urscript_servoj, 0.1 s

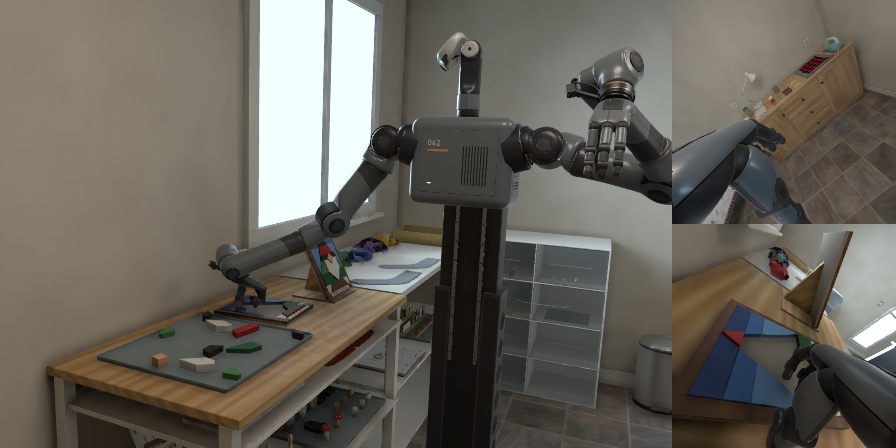R joints 8 29 39 43 -1 -100 149, 181 -652 27, 1 -1 -100, -96 28 -1, 24, tips 18 18 108, 26 74 109, 6 43 74, -13 40 66. L joints 11 73 23 129 74 -97 34, 480 371 558, 0 0 -100, -100 0 0, 96, tips 17 13 122, 29 -106 123, 6 -107 125, -18 -107 121. Torso joints 865. Base. Camera 1663 438 603, -87 -46 -15, -47 88 3
servoj([0.1324, 0.5114, 0.6887, 0.7466, -0.0201, -1.7468, 2.5955]) # right
rq_move(192) # right
set_thumb([0.018, 0.018, 0.108]) # right
set_index([0.026, 0.074, 0.109]) # right
set_middle([0.006, 0.043, 0.074]) # right
set_ring([-0.013, 0.040, 0.066]) # right
servoj([0.2002, 1.2735, 0.4031, 2.2491, 1.2941, -1.7009, 0.5869]) # left
rq_move(0) # left
set_thumb([0.017, 0.013, 0.122]) # left
set_index([0.029, -0.106, 0.123]) # left
set_middle([0.006, -0.107, 0.125]) # left
set_ring([-0.018, -0.107, 0.121]) # left
set_torso([0.865])
set_base([0.000, 0.000, 0.0000])

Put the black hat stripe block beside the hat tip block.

servoj([0.0980, 0.4605, 0.6686, 0.9062, -0.0591, -1.8194, 2.5377]) # right
set_index([0.027, 0.074, 0.109]) # right
set_middle([0.006, 0.044, 0.074]) # right
servoj([0.2003, 1.2736, 0.4020, 2.2469, 1.2936, -1.6997, 0.5855]) # left
set_base([0.000, 0.000, 0.0004])
